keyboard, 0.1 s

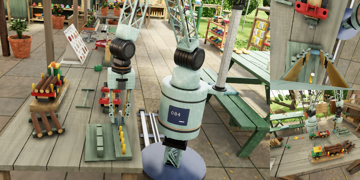R -33 605 1054, 0 100 0, 99 0 16, 42. Base. Camera 667, 3 40 92, 100 -7 0

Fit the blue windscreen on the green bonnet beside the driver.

> a1 r12 w2 x10
